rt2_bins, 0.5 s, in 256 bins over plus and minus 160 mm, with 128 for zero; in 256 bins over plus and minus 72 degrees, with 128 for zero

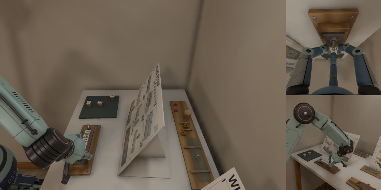R 393 -91 56, 10 59 -80, -79 53 29, 19, tips 0 -20 147, 18 11 147, -11 6 143. Base. Camera 547 -558 618, 14 81 -58, 99 -17 1

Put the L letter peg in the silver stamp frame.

0 128 128 126 128 128 128 247 128 125 129 130 131 129 128 128 128 128 128 128
